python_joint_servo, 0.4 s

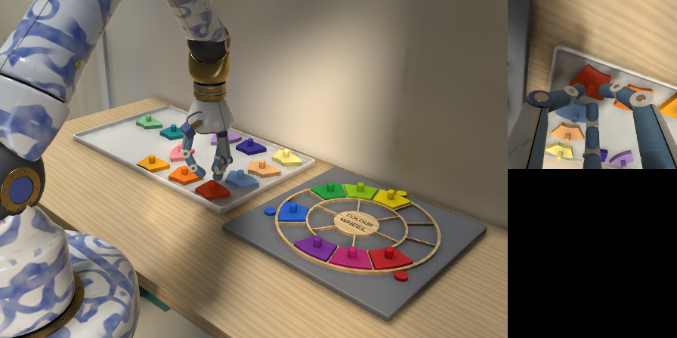R joints -11 39 11 96 -10 46 -54, 528 153 56, 0 -1 -100, 17 99 -1, 22, tips 0 -19 147, 16 9 147, -16 9 146. Torso joints 526. Base. Camera -144 -557 543, 67 60 -44, 67 -74 3
arm.servo_j([-0.184, 0.675, 0.186, 1.680, -0.175, 0.805, -0.946])
arm.gripper.move(0.022)
arm.move_thumb(0.000, -0.019, 0.147)
arm.move_index(0.016, 0.009, 0.147)
arm.move_middle(-0.016, 0.009, 0.146)
torso.move(0.526)
base.move(0.000, 0.000, 0.000)

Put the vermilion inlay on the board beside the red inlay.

arm.servo_j([-0.187, 0.689, 0.184, 1.682, -0.178, 0.789, -0.943])
arm.move_thumb(0.000, -0.020, 0.147)
